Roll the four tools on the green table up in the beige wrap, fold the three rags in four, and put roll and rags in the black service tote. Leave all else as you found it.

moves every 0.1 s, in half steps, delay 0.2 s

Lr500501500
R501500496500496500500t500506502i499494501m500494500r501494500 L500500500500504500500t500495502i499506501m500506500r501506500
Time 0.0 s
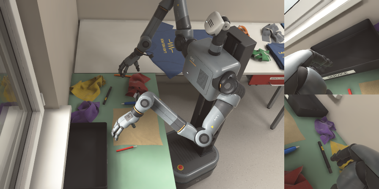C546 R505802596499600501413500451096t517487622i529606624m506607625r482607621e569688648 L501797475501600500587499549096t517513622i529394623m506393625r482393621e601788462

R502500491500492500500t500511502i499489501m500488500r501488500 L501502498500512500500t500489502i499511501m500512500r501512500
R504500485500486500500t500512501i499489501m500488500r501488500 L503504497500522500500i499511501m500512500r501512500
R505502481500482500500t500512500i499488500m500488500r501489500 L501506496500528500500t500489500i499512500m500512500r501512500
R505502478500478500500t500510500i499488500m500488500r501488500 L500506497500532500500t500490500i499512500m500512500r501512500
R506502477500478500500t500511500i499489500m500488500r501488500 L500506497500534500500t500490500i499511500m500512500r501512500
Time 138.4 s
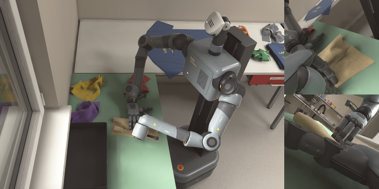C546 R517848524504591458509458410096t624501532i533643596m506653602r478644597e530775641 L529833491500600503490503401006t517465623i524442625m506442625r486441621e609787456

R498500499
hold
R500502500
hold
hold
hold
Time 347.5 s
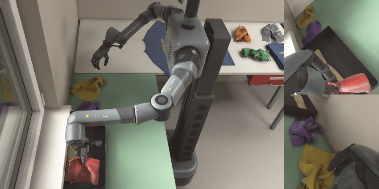C546 R458799605500600500423500436040t517518623i526575625m506575625r485575621e544734679 L460775416503594466508466406000t516463624i524449624m506450625r487452621e539709440

hold
hold
hold
hold
hold
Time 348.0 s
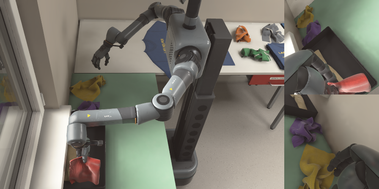C546 R459799605500600500423500436040t517518623i526575625m506575625r485575621e544734679 L461775416503594466508466406000t516463624i524449624m506450625r487452621e539709440

hold
hold
hold
hold
hold
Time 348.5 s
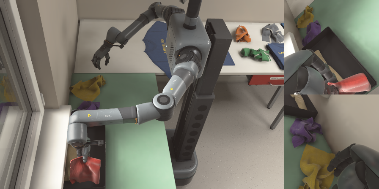C546 R459799605500600500423500436040t517518623i526575625m506575625r485575621e544734679 L461774416503594466508466406000t516463624i524449624m506450625r487452621e539709440

hold
hold
L501506506
L502512510
L503516513
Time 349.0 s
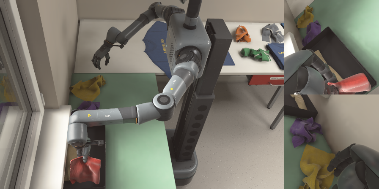C546 R459798605500600500423500436040t517518623i526575625m506575625r485575621e544734679 L461774416503594466508466406000t516463624i524449624m506450625r487452621e539709440

L503520515
L503522518
L503524518
L503526513
L501526508
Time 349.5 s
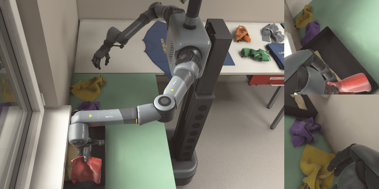C546 R459798605500600500423500436040t517518623i526575625m506575625r485575621e544734679 L462779420503594466508466406000t516463624i524449624m506450625r487452621e541710439

L502528504
L502528501
L501528498
L502528494
L502528491
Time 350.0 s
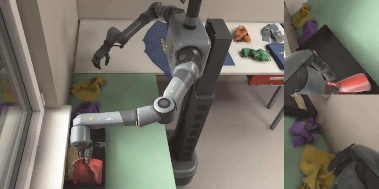C546 R459798605500600500423500436040t517518623i526575625m506575625r485575621e544734679 L462786422503594466508465406000t516463624i524449624m506450625r487452621e541713439

L500526490
L499520492
L499512494
L501506498
hold
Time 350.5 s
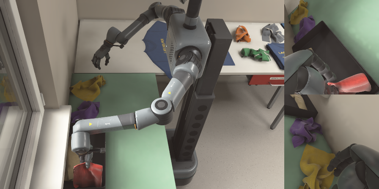C546 R459798605500600500423500436040t517518623i526575625m506575625r485575621e544734679 L463793420503594466508466406000t516463624i524449624m506450625r487452621e539717441

hold
hold
hold
hold
hold
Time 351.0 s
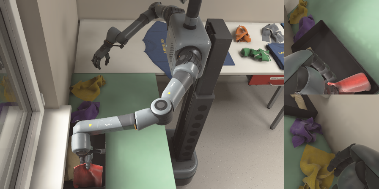C546 R459798605500600500423500436040t517518623i526575625m506575625r485575621e544734679 L463794419503594466508466406000t516463624i524449624m506450625r487452621e539717441

hold
hold
hold
hold
L499504504
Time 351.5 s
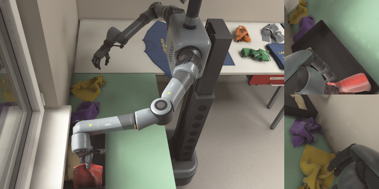C546 R459798605500600500423500436040t517518623i526575625m506575625r485575621e544734679 L463794419503594466508466406000t516463624i524449624m506450625r487452621e539717441

L497510510500498500500
L496518515
L496522517497500500500
L496522520
L497520523497500500500
L498518524497500500500
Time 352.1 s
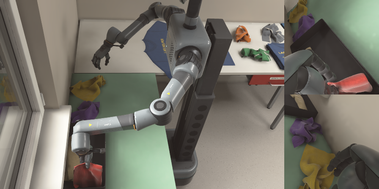C546 R459798605500600500423500436040t517518623i526575625m506575625r485575621e544734679 L462798422503594465508465407000t516463624i524449624m506450625r487452621e539719442

L498518524497500500500
L498518524497500500500
L498518524e494500501
L498518524497500500500
L497518523497500500500
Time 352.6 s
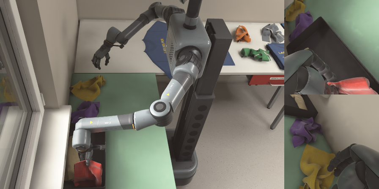C546 R459798605500600500423500436040t517518623i526575625m506575625r485575621e544734679 L461803429503593462509462408000t516463624i524449624m506450625r487452621e539721442

L498518524498500499500
L498518524497500500500
L499518523496500499500
L499520523
L498520522497500500500
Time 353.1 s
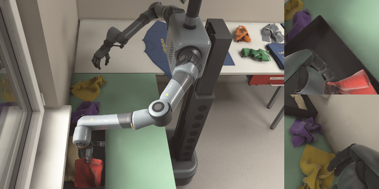C546 R459798605500600500423500436040t517518623i526575625m506575625r485575621e544734679 L460808435503592460508460409000t516463624i524449624m506450625r487452621e538722443

L498522522
L498522522497500500500
L499522520497500500500
L498522522497500500500
L499520520497500500500
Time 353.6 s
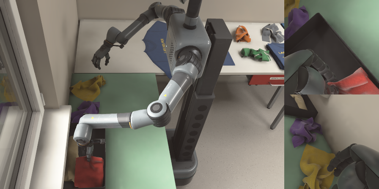C546 R459798605500600500423500436040t517518623i526575625m506575625r485575621e544734679 L460814441504591458508457410000t516463624i524449624m506450625r487452621e537725444

L498520522497500500500
L498522522497500500500
L498524522497500500500
L498524519496500499500
L498522519496500499500
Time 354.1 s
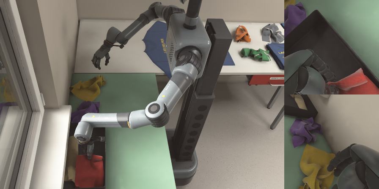C546 R459798605500600500423500436040t517518623i526575625m506575625r485575621e544734679 L459820447504589455508455411000t516463624i524449624m506450625r487452621e536728446

L498522519494500501500
L499524520
L500522518497500500500
L500516513497500500500
L500512510
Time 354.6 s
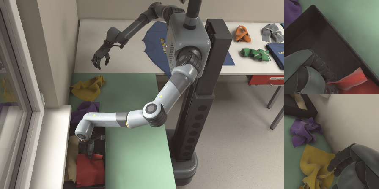C546 R459798605500600500423500436040t517518623i526575625m506575625r485575621e544734679 L459826452504588452508452413000t516463624i524449624m506450625r487452621e533731449

hold
hold
L500500500
hold
hold
L500500500503500500500i499516492
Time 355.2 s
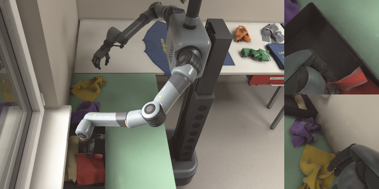C546 R459798605500600500423500436040t517518623i526575625m506575625r485575621e544734679 L459829454504587451508450414000t516463624i524449624m506450625r487452621e533733450

L500498500506500499500t503481492i500506497m500501497r499492501
L501498498508500499500t501506499i501487501m500486500r498480502
L501498498510500500500t501523501i502475502m500472500r497471501
L501500498509500502500t501528501i503473500m500474500r498479499
L501500498507502501500t500521500m500484499r499490498
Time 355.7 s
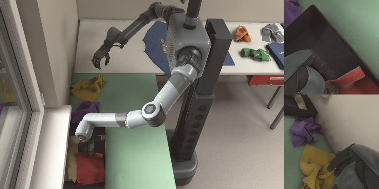C546 R459798605500600500423500436040t517518623i526575625m506575625r485575621e544734679 L459829454505589455508455411002t516462622i524444625m506443625r486440623e533733450

L500500500506502499500t500508499i501492499m500493499r499493499
L500500503503500500500
L500500500
hold
hold
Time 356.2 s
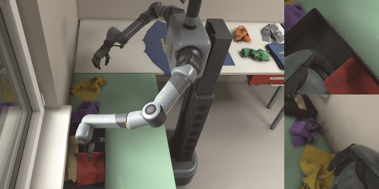C546 R459798605500600500423500436040t517518623i526575625m506575625r485575621e544734679 L459829454504591459508459409050t517487623i527420625m506420624r484420621e533733450

L501498506504500501500
L501498511512500502500
L500498513514500501500
L500498513514500501500
L499498514514500501500
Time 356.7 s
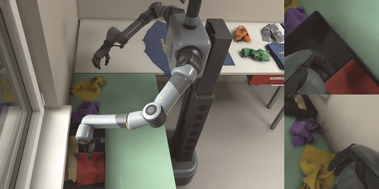C546 R459798605500600500423500436040t517518623i526575625m506575625r485575621e544734679 L459829455503593463508463407050t517487623i527420625m506420624r484420621e534734450

L500500513514500501500
L500500513513500500500e496496502
L500500513510500500500e497498500
L498498512507500501500
L499500514506500499500
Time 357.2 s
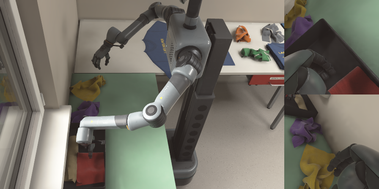C546 R459798605500600500423500436040t517518623i526575625m506575625r485575621e544734679 L459829460502597476508476403050t517487623i527420625m506420624r484420621e534734450

L499500514
L499500514504500501500
L499500514
L499500514503500500500
L500498513503500500500
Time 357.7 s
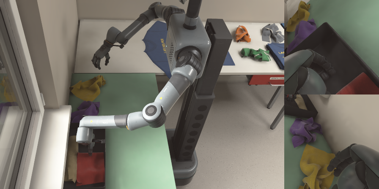C546 R459798605500600500423500436040t517518623i526575625m506575625r485575621e544734679 L458829463502598481508481402050t517487623i527420625m506420624r484420621e533735451

L499498514504500501500
L500500516504500501500
L500500516
L499500514503500500500
L500500513504500501500
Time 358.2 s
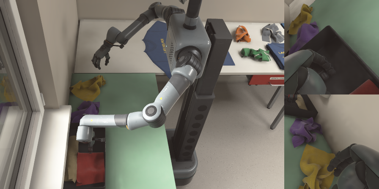C546 R459798605500600500423500436040t517518623i526575625m506575625r485575621e544734679 L458828467501599484508484402050t517487623i527420625m506420624r484420621e534736451

L501500508
hold
hold
L499490504503500500500
L498478509
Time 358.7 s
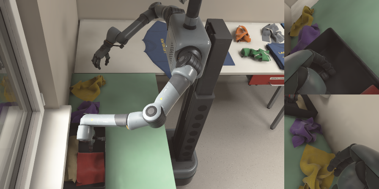C546 R459798605500600500423500436040t517518623i526575625m506575625r485575621e544734679 L458828470501599486509486401050t517487623i527420625m506420624r484420621e534736451

L499466514506500499500
L500458516508498499500
L501454511509492502500
L505454507507488501500
L507452504507486501500e522468474
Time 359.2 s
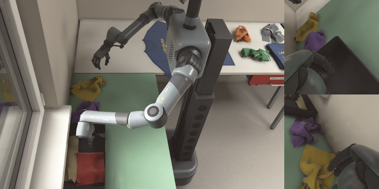C546 R459799605500600500423500436040t517518623i526575625m506575625r485575621e544734679 L458821473501600491510491401050t517487623i527420625m506420624r484420621e535734449

L509452502507484501500e524468473
L507452501504484501500
L507454504504484501500
L505452504506484502500
L506454502507486501500
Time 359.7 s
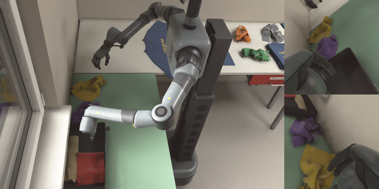C546 R459799605500600500423500436040t517518623i526575625m506575625r485575621e544734679 L459808474501600496524496403050t517487623i527420625m506420624r484420621e542727442

L504464501506488499500
L504478501503492500500
L502490501
hold
hold
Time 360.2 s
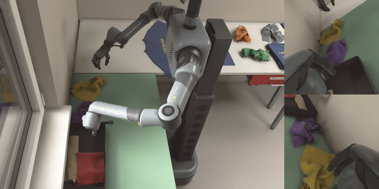C546 R459798605500600500423500436040t517518623i526575625m506575625r485575621e544734679 L461798475500600500534500406050t517487623i527420625m506420624r484420621e548721438

L499500517500504500500t500496500i500503500m500503500r500503500
L498500537500508500500t500494500i499508500m500508500r500505500
L497500557500512500500i500505500m500507500r500505500
L499502571500516500500t500496500i499505500m500505500r500505500
L499502577500516500500t500497500i500504500m500504500r500506500e472510516
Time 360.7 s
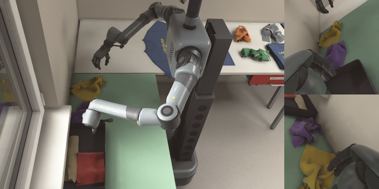C546 R459798605500600500423500436040t517518623i526575625m506575625r485575621e544734679 L460798478500600500531500405045t517484623i526423625m506423624r485422621e547722439

L498502578500516500500t500497500e466510519
L498502576500518500500t500497500e467514522
L499502577500518500500t500501500i500501500m500500501e468516523
L498502576500516500500t500496500i500504500m500502500
L498502576500516500500t500499500i500501500m500501500
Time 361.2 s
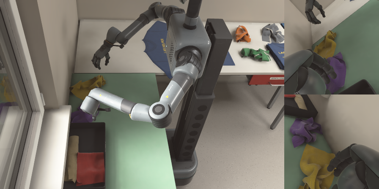C546 R459798605500600500423500436040t517518623i526575625m506575625r485575621e544734679 L459799499500600500517500401033t517479623i526430625m506430624r485429621e539725443

L498502576500518500500t500497500i500502499
L498504576500518500500t500499500i500498500m500499500
L496510574502518501500
L497518573502518501500
L497520573499518502500e462514546
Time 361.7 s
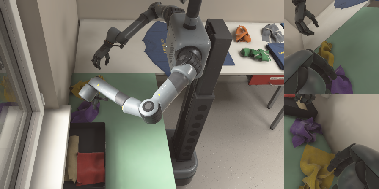C546 R459798605500600500423500436040t517518623i526575625m506575625r485575621e544734679 L459800521501600500499500400029t517477623i526431624m506430625r485430621e529730452

L497522573499518502500e461512551
L495522573500518500500e463514555
L496522571500518500500
L498528566500516500500
L497538557502514501500
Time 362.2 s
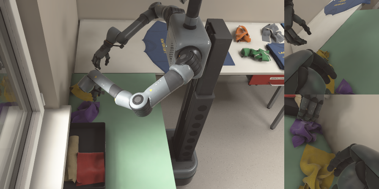C546 R459799605500600500423500436040t517518623i526575625m506575625r485575621e544734679 L457806541500600500481500402030t517476623i526430625m506430625r485430621e519735465

L499552543502510501500
L499562530500506500500
L498552519
L498534512
L501516506500502503500
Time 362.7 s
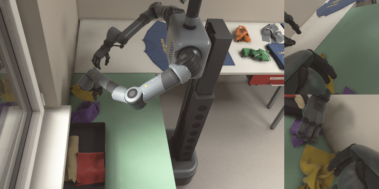C546 R459798605500600500423500436040t517518623i526575625m506575625r485575621e544734679 L457819553501600500471500404030t517476623i526430625m506430625r485430621e513741481

hold
L500500500500500500500
hold
hold
L501502498500506500500t500499500i500501500m500502500r500502500
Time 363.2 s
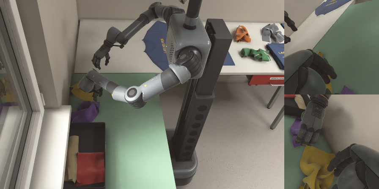C546 R459798605500600500423500436040t517518623i526575625m506575625r485575621e544734679 L457822555500600500471500404030t517476623i526430625m506430625r485430621e513743484

L503506497500512500500t500497500i500503500
L504512495500518500500t500499500i500501500
L504516495500522500500t500497500i500503500
L505516497500524500500t500501500i500499500
L507516495500524500500
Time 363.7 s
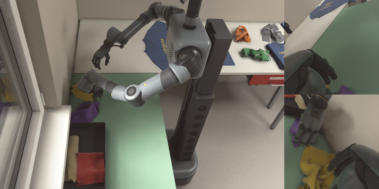C546 R459798605500600500423500436040t517518623i526575625m506575625r485575621e544734679 L457824554500600500461500408026t517475623i525432625m506432625r485431621e513743487

L505518497500516500500t500501500i500499500
L503518500500508500500
L500520500
L500518500499502502500
L498514499
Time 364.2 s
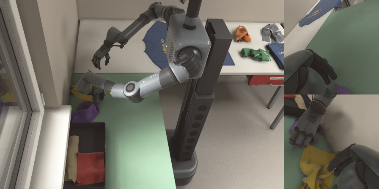C546 R459798605500600500423500436040t517518623i526575625m506575625r485575621e544734679 L458829553500600500448500415027t517475623i525432625m506432625r485431621e512744494

L500510500
hold
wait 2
L500502500
L500506500
L500506500
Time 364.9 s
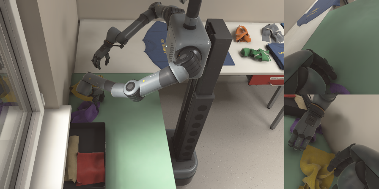C546 R459798605500600500423500436040t517518623i526575625m506575625r485575621e544734679 L458832553500600500447500415027t517475623i525432625m506432625r485431621e512745497

L500506500
L500508500
L501508498
Lt500500501
L501506498
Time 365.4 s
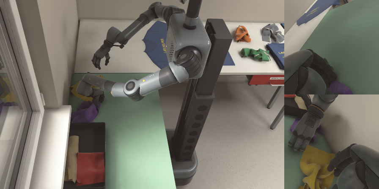C546 R459798605500600500423500436040t517518623i526575625m506575625r485575621e544734679 L458833553500600500447500415027t517475623i525432625m506432625r485431621e512745498

hold
hold
L501508498
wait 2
Lt500494500i499506500m500505500r501506500
L501506498
Li499506500m500506500r501506500
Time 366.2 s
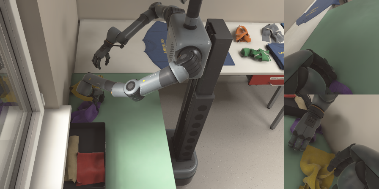C546 R459798605500600500423500436040t517518623i526575625m506575625r485575621e544734679 L458833553499600499447499415026t517475624i525432625m506432625r486431621e512745498

L502506501t500494500i499506500m500506500r501506500
Lt500494500i499506500m500506500r501506500
Lt500494500i499506500m500506500r501506499
Lt501493499i499507499m500506499r501506499
Lt501492499i499507499m500506499r501506500
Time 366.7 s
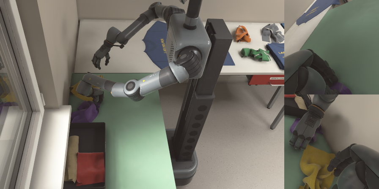C546 R459798605500600500423500436040t517518623i526575625m506575625r485575621e544734679 L458833553499600499447499415012t516469624i525441625m506440625r486441622e512745498

L503504500i499506500m500506500
L503504500t500496500i500505500m500505500r500505500
Lt500501500i500504499m500505500r500505500
L501506498t501493498m500503498
Lt502480493i499510496m500507496
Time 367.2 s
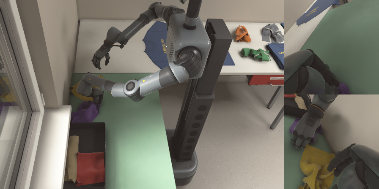C546 R459798605500600500423500436040t517518623i526575625m506575625r485575621e544734679 L458833553499600500447499415000t516462624i524449625m506447625r487448621e512745498

Lt504469487i499514494m500509495
L500506500t505467484i499516492m500511494
hold
Lt507471486
L501504498
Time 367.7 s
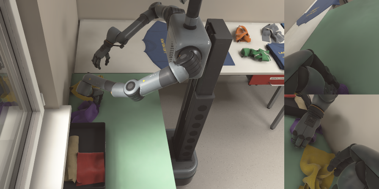C546 R459798605500600500423500436040t517518623i526575625m506575625r485575621e544734679 L458833553499600500447499415000t514459623i523454624m506448625r487453621e512745498

L501506498
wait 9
L501498498
L501494498
L501486498501500498500
L501478498501498498500
